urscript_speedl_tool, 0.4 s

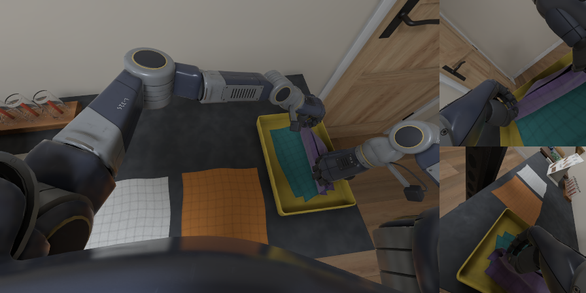R 318 572 164, 19 98 3, -97 19 -12, 0, tips 16 43 122, 21 57 125, 4 56 124, -13 54 121, -28 55 109. L 290 571 356, 18 98 2, -98 18 -12, 1, tips 16 -43 122, 21 -58 125, 4 -60 125, -13 -55 122, -28 -57 110. Base. Head 6 64. Camera 653, 0 90 43, 100 0 0

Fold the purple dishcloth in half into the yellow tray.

speedl(in_tool([-0.001, 0.056, 0.031, 0.16, 0.00, 0.00]), a=5) # right
rq_move(255) # right
set_thumb([0.000, 0.000, 0.000]) # right
set_index([0.000, 0.000, 0.000]) # right
set_middle([0.000, 0.000, 0.000]) # right
set_ring([0.000, 0.000, 0.000]) # right
set_little([0.000, 0.000, 0.000]) # right
speedl(in_tool([-0.001, 0.058, 0.030, 0.16, 0.00, 0.00]), a=5) # left
rq_move(255) # left
set_thumb([0.000, 0.000, 0.000]) # left
set_index([0.000, 0.000, 0.000]) # left
set_middle([0.000, 0.000, 0.000]) # left
set_ring([0.000, 0.000, 0.000]) # left
set_little([0.000, 0.000, 0.000]) # left
set_base([0.000, 0.000, 0.000])
set_head([0.00, 0.00])
